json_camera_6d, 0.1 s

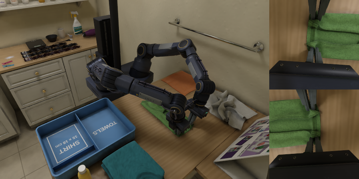R 222 217 891, 17 70 69, 60 48 -64, 7. L 304 178 942, -17 85 50, -60 -49 64, 4. Base. Camera 733, 0 -79 -61
{"right": {"position": [0.222, 0.217, 0.891], "rotation": [0.783, -0.524, 0.335, 0.598, 0.484, -0.639], "gripper": 0.007}, "left": {"position": [0.304, 0.178, 0.942], "rotation": [-0.785, 0.190, -0.590, -0.597, -0.486, 0.638], "gripper": 0.004}, "base": [0.000, 0.000, 0.000]}

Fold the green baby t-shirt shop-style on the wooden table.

{"right": {"position": [0.220, 0.218, 0.895], "rotation": [0.783, -0.524, 0.336, 0.598, 0.485, -0.638], "gripper": 0.003}, "left": {"position": [0.302, 0.179, 0.945], "rotation": [-0.785, 0.191, -0.589, -0.597, -0.489, 0.636], "gripper": 0.001}, "base": [0.000, 0.000, 0.000]}
